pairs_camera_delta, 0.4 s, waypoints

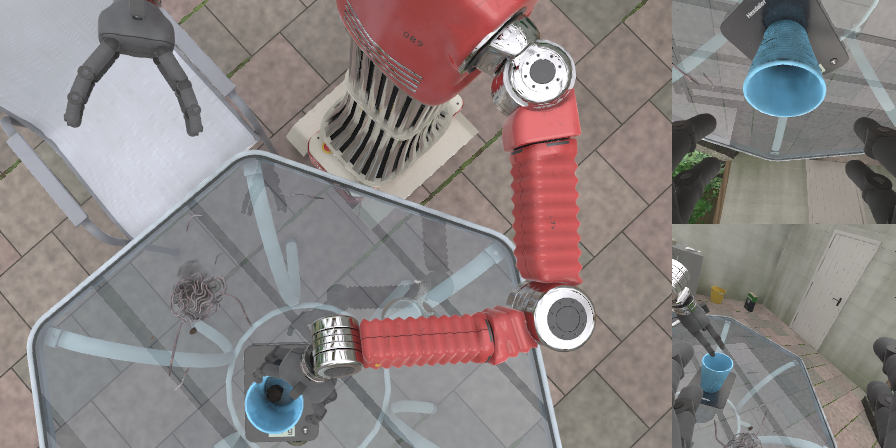R -263 -137 636, -2 100 3, -91 0 -41, 126, tips 18 -74 147, 18 74 147, -18 74 147, -18 -74 147. L -83 300 873, -36 53 77, 79 61 -5, 100, tips 18 59 147, 18 -58 147, -18 -58 147, -18 58 147. Camera 1164, -1 -8 -100

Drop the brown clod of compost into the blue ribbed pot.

R: position x=+0 y=+0 z=+0 | L: position x=+0 y=-1 z=+0 rotation rx=+0.2 ry=+0.1 rz=+0.0 grip=+26 thumb thumb_x=+0 thumb_y=+16 thumb_z=+0 index index_x=+0 index_y=-16 index_z=+0 middle middle_x=+0 middle_y=-16 middle_z=+0 ring ring_x=+0 ring_y=+16 ring_z=+0
